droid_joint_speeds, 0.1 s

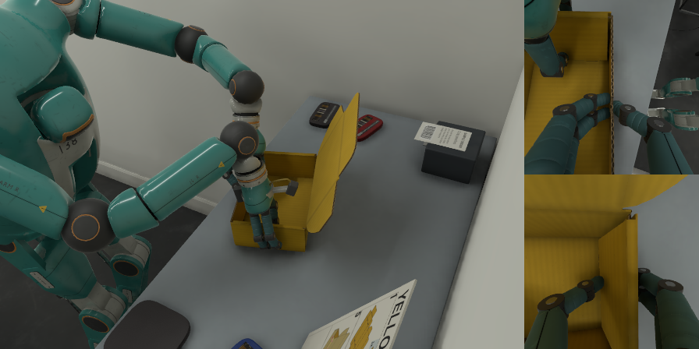R joints 64 15 -34 70 27 -99 129, 583 -88 26, 23 -13 -96, 3 -99 14, 22, tips 0 -18 142, 12 21 146, -12 21 144. L joints 64 35 -50 85 80 -74 50, 497 15 44, -1 -47 -88, -100 4 -1, 0, tips 0 6 143, 12 -8 145, -12 -7 145. Torso joints 474. Base. Camera 741 -689 759, -20 72 -67, 98 20 -8

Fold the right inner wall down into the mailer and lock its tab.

[0.01, -0.01, 0.00, -0.03, 0.00, 0.01, 0.00, 0.93, 0.000, 0.062, -0.020, 0.000, -0.056, -0.018, 0.000, -0.066, -0.017, 0.00, 0.00, 0.00, -0.01, 0.01, 0.00, -0.02, 1.00, 0.000, 0.000, 0.000, 0.000, 0.000, 0.000, 0.000, 0.000, 0.000, 0.000, 0.000, 0.000, 0.00]
